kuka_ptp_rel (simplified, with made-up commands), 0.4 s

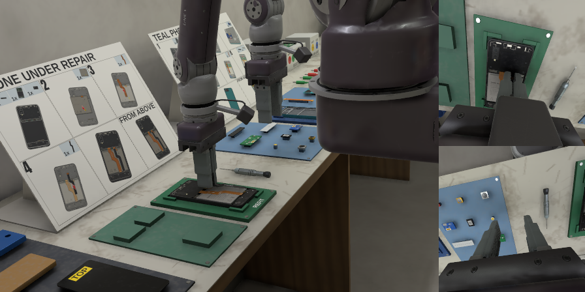R joints 10 31 29 108 0 12 -9, 386 -247 104, 0 0 -100, 0 100 0, 44. L joints -32 53 26 76 -1 24 33, 430 -40 31, 1 0 -100, 1 -100 0, 6. Torso joints 799. Base. Camera -75 730 428, 49 -80 -34, -87 -49 -9

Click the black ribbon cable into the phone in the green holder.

L: PTP_REL {A1 -0.04, A2 0.67, A3 0.08, A4 -0.44, A5 -0.02, A6 -0.52, A7 0.32}
L: GRIP(3.8)
